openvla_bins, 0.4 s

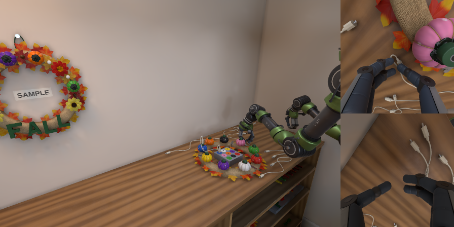R 904 105 1344, 3 94 35, -11 35 -93, 22, tips 0 -20 130, 12 19 131, -12 19 131. L 536 189 1251, 20 89 40, -96 10 24, 4, tips 0 9 146, 12 -16 149, -12 -9 145. Base. Camera 630, -3 -95 -31

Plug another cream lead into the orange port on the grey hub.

128 128 128 128 128 128 44 128 128 128 128 128 128 128 128 128 128 128 128 128 128 128 54 128 128 128 128 109 129 128 120 129 128 128 128
